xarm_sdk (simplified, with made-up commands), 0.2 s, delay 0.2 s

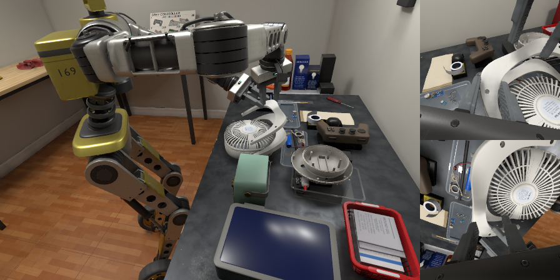R 505 -167 936, 14 23 -96, -99 -7 -16, 39. L 520 -93 888, 65 -64 -40, -75 -59 -29, 31. Base. Camera 160 -799 1271, 17 80 -57, 96 -26 -8
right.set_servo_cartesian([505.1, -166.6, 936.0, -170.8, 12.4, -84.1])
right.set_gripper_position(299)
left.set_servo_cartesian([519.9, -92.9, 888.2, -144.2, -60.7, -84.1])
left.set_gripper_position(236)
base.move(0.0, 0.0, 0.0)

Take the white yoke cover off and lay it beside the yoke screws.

right.set_servo_cartesian([500.8, -162.6, 976.3, -173.4, 15.0, -59.8])
right.set_gripper_position(137)
left.set_servo_cartesian([504.2, -53.6, 912.7, -159.3, -60.6, -52.0])
left.set_gripper_position(162)
